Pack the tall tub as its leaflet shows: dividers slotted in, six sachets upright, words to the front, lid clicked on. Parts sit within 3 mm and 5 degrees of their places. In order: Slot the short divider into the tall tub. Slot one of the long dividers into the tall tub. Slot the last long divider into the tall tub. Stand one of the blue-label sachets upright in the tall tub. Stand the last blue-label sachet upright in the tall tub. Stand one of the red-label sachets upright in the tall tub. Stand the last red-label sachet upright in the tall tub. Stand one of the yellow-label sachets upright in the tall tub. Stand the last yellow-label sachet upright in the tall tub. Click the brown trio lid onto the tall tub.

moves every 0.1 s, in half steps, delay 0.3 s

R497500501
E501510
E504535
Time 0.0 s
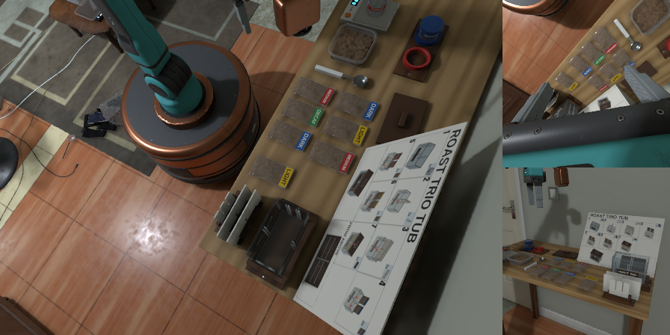C567 R487633379500600500589500546110

E507568
E509596
E510608
E510599
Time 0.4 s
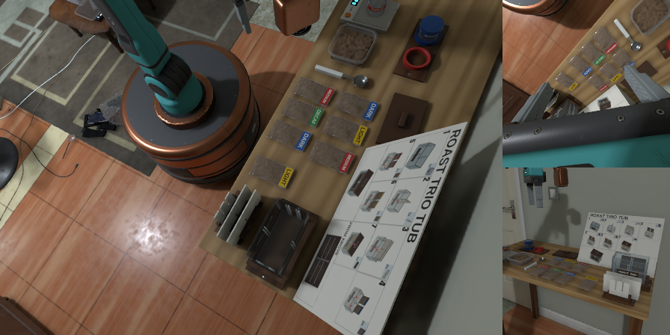C567 R487633379500600500589500546110

E507571
hold
hold
hold
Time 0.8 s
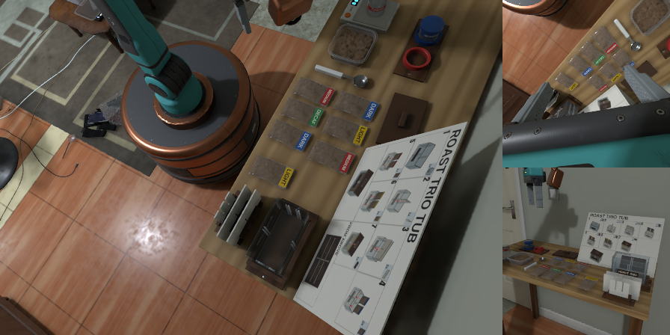C567 R487632379500600500589500546110

hold
hold
hold
R494502499500502500460
R488512485500506500460
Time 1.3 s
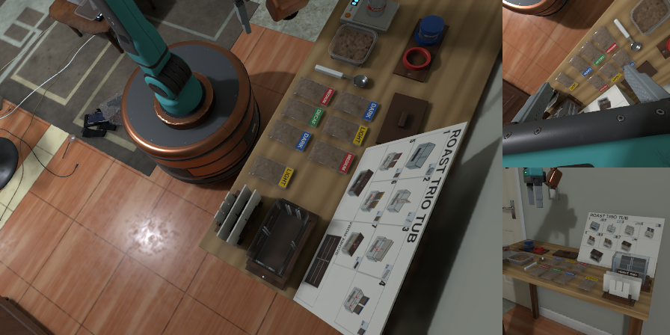C567 R487633379500600500589500546110

R478522464500514500460
R463538436500524500460
R451550412500532500460
R441560395498538499472
R436566387498542499500
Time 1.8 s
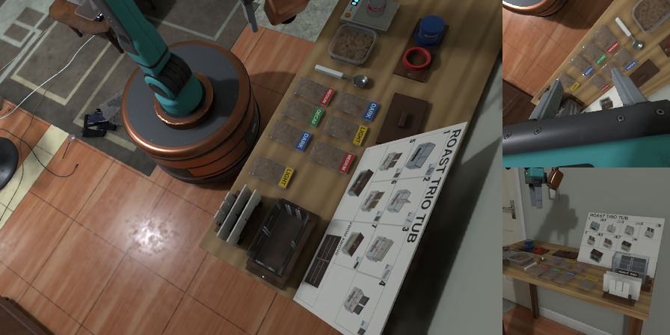C567 R486634377500600500590500543067

R435568384498542499500
R434570383500544500500
R432570382500544500500
R432570381498544500500
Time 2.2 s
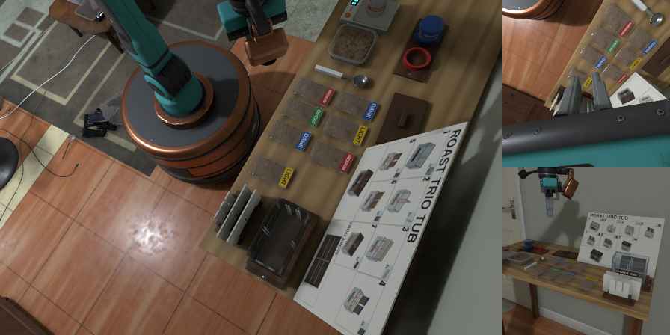C567 R478642362500600500597500526018

R431570380498544500500
R432572381498544502500
R433572381498544502500
R434570380498544502500
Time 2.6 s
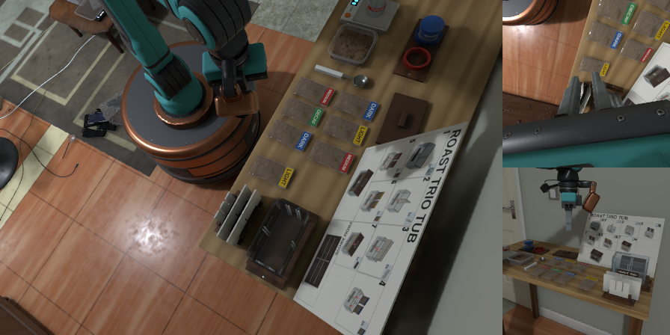C567 R469653344501600501600499502018

R434570381498544500500
R435570381498542500500
R437576389498540501500
R444580401498536501500
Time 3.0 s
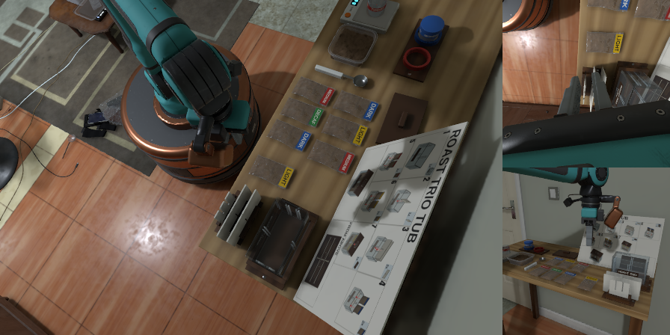C567 R459664325500600501598500478018

R458578429498526501500
R472570456498516501500
R484548479498508501500
hold
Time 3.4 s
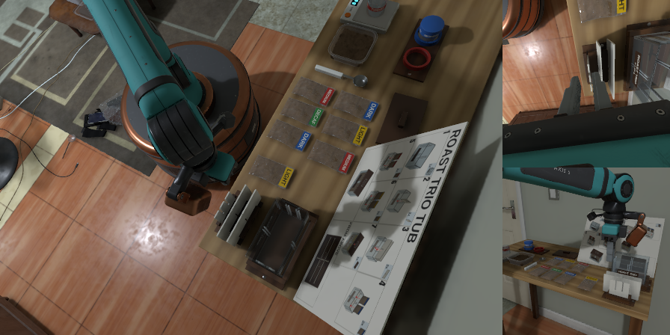C567 R449676308501600500590500457018

hold
hold
hold
R497502499
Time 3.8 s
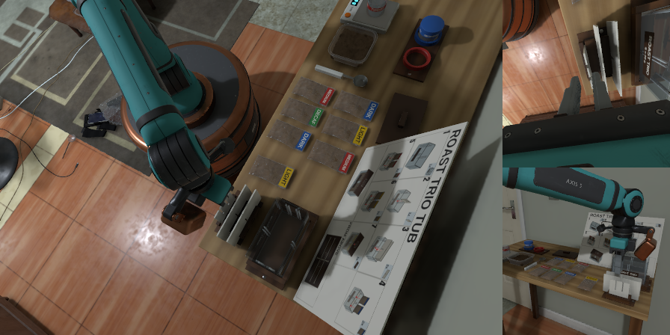C567 R446684302500600500587500451018

hold
hold
R496502500
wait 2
R496516498
R494532494
R495556491
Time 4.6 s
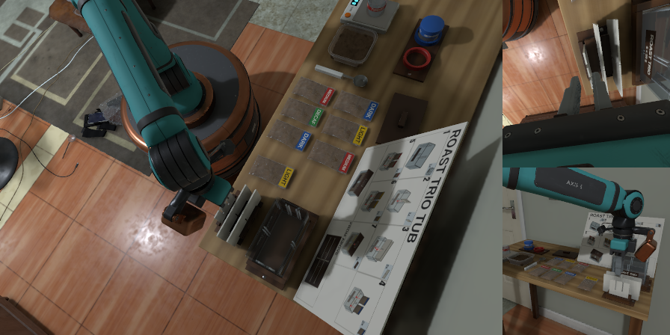C567 R446685302500600500587500451018

R495568491502498499500
R496568493
R495558496
R497540499
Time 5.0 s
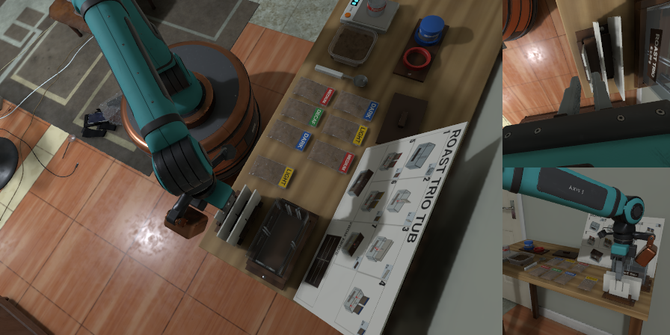C567 R446690301500600500587500451018

hold
hold
R496502500500500500482
hold
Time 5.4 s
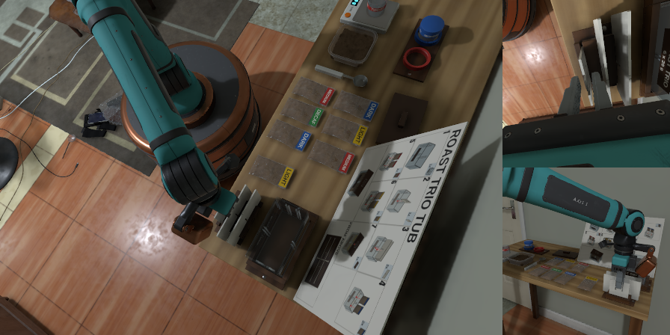C567 R446699300500600501587500451018

hold
hold
hold
hold
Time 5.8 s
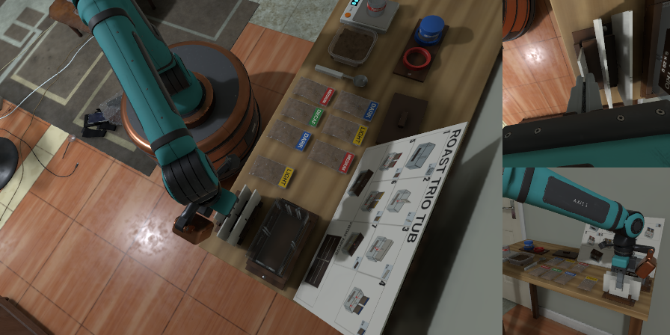C567 R446699300500600501587500451002

R497476502
R497450502
R497410502
R497384499
R501378497500496500500
R508388493500490500500
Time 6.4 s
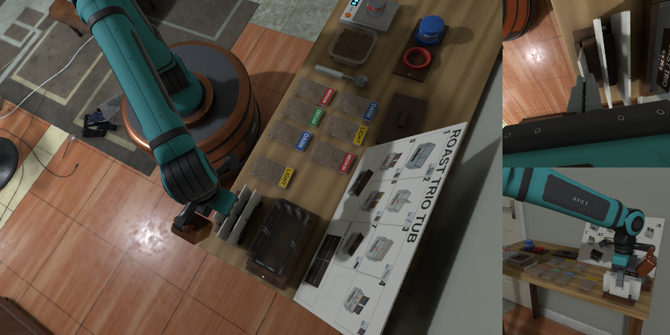C567 R446697300500600501587500451002

R517412489500478500500
R527434483500466500500
R536450478500456500500
R542460475500450500500
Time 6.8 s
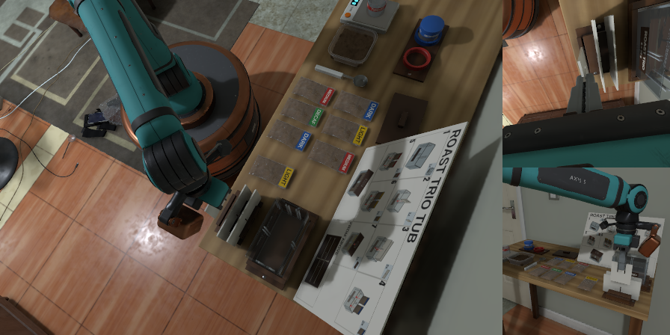C567 R446679300500600500588500453002

R544468473499448498500
R542474473499446498500
R540482475500446498500
R539490475500446498500
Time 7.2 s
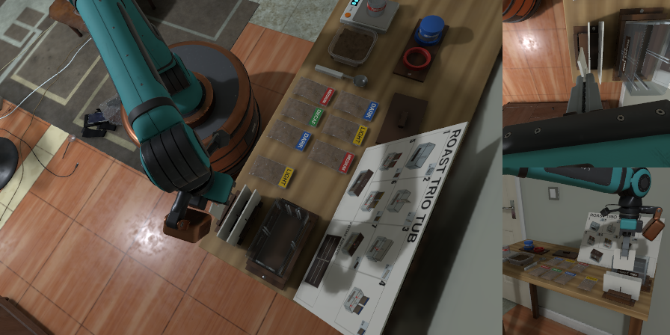C567 R451669296500600500596501472002

R537496478500446500500
R536500479500446500500
R536504479500446500500
R534504477500446498500
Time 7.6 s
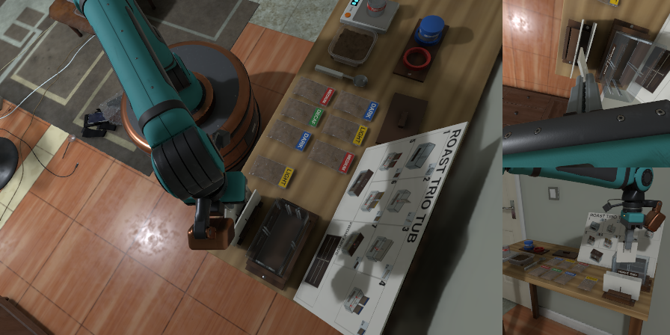C567 R458666292500600500600500502002

R534504477500446498500
R535504478501446498500
R535502478500446500500
R536504478500446500500
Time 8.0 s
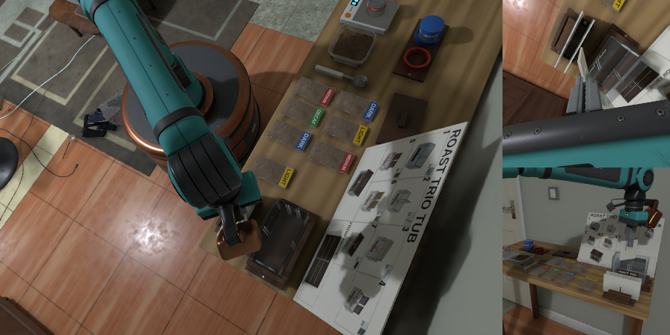C567 R464666289500600500595500531002

R537504478500446500500
R535504478500446497500
R535504479500448497500
R532504481499450499500
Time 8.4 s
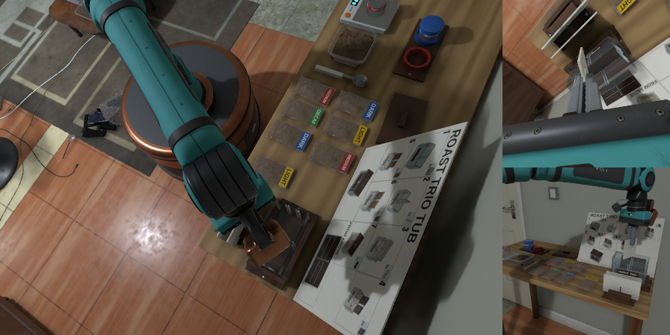C567 R470666285500600500582500557002

R528502483500458500500
R520502487500466500500
R511502492500478500500
hold
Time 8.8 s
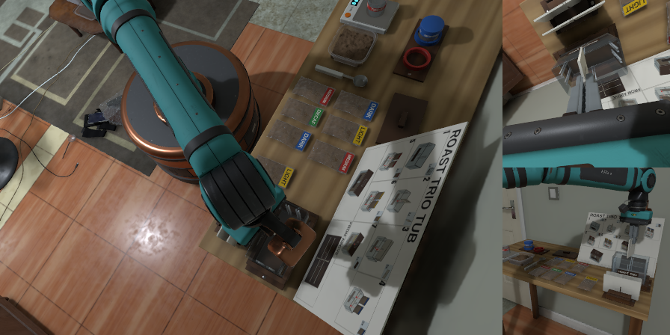C567 R476667281500600500562500578002

hold
hold
hold
R500514500
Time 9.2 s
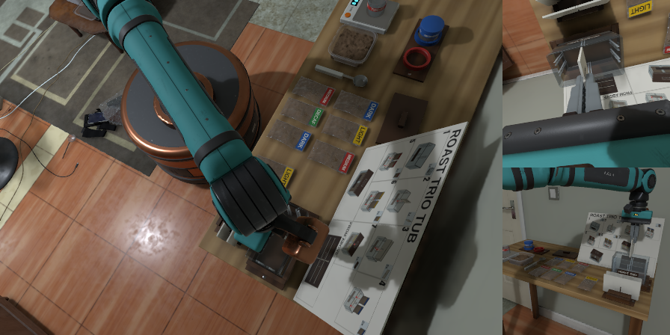C567 R479667280500600500550500587002

R502528499
R502542499
R500548500
R498550501
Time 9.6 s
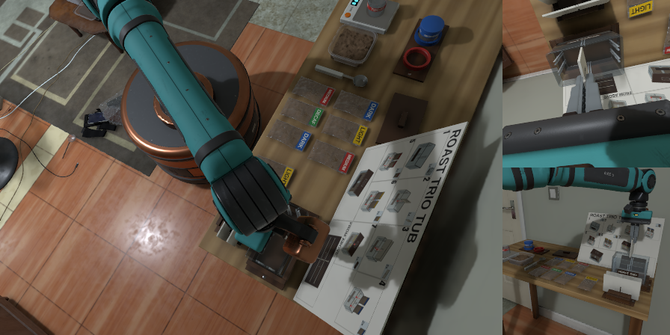C567 R480668280500600500549500587002

R497552502
R497554502
R497558502
R498566501
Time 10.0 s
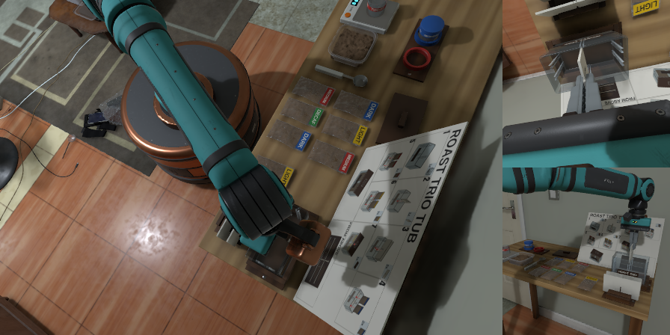C567 R480675279500600500549500587002

R498576501
R498578501
R497574502
R497562502
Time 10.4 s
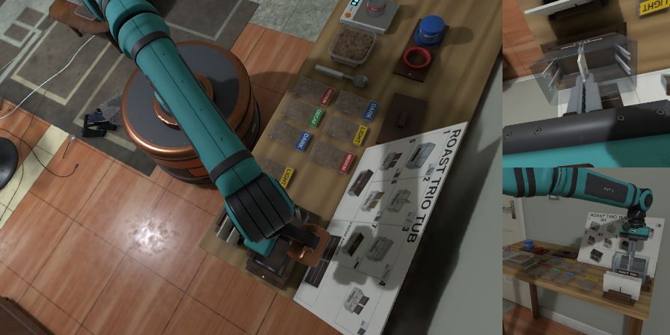C567 R480685280500600500549500587002

R497548502
R498530501
R497516499
hold
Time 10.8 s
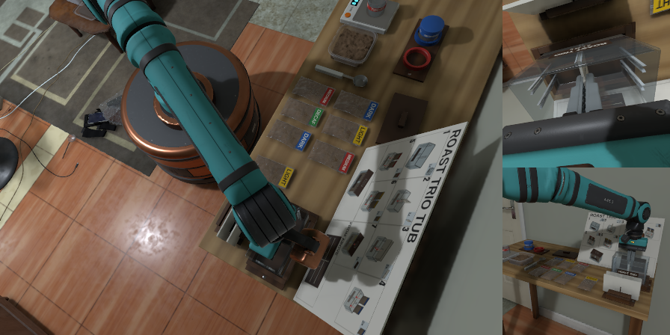C567 R480697280500600500549500587002

hold
R497506499500500500511
hold
hold
hold
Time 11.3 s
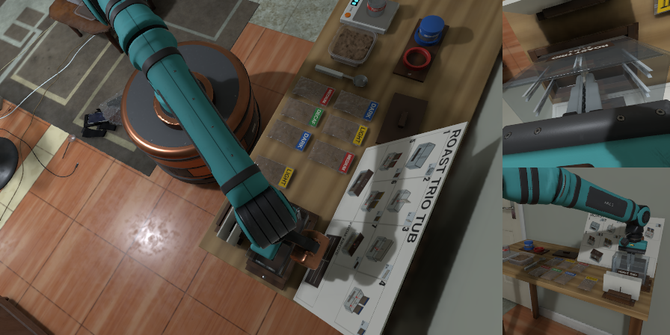C567 R480698280500600500549500587002

hold
hold
hold
hold
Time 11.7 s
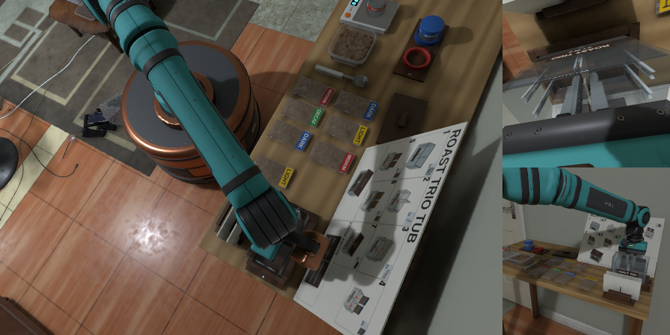C567 R480699279500600500549500587013

hold
R497498502
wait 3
R498500501
hold
hold
R498478501
R498452501
R498416501
R497394502502502499505
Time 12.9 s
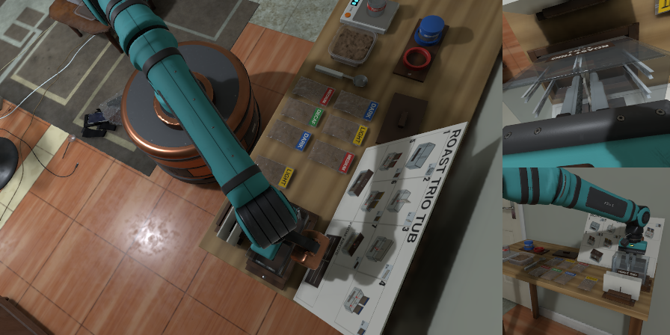C567 R480699280500600500549500587013

R495396503500506500500
R491414505499512498500
R487446510497522499500
R482470513497532499500
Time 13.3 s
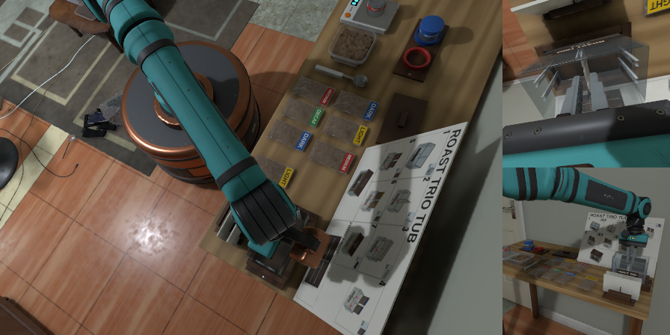C567 R480688280500600500549500587018

R477488517497542499500
R477496519496548498500
R475500520496552498500
R475502520494552497500
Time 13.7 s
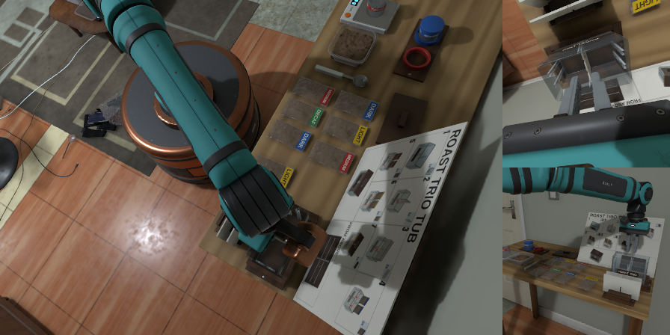C567 R479677281500600500558500582018

R474502522494552497500
R475502521494552498500
R475502522496552499500
R473500521496552500500
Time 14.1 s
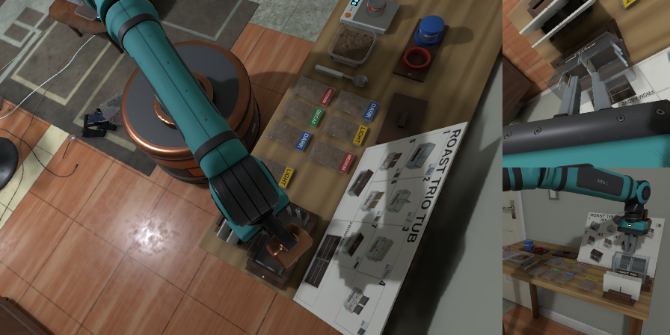C567 R476677284501600497577501563018

R474502520496552500500
R474502521494552500500
R474502521494554498500
R474502522494554498500
